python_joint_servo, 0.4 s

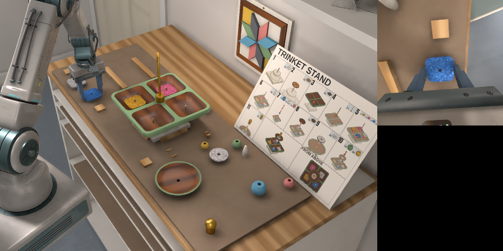R joints -18 41 17 104 -18 38 -29, 501 257 33, 0 0 -100, -96 27 0, 57. Torso joints 564. Base. Camera -283 -844 995, 58 49 -65, 64 -77 0
arm.servo_j([-0.306, 0.707, 0.295, 1.815, -0.314, 0.661, -0.511])
arm.gripper.move(0.057)
torso.move(0.564)
base.move(0.000, 0.000, 0.000)

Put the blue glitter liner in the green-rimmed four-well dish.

arm.servo_j([-0.291, 0.662, 0.311, 1.821, -0.297, 0.704, -0.524])
arm.gripper.move(0.047)
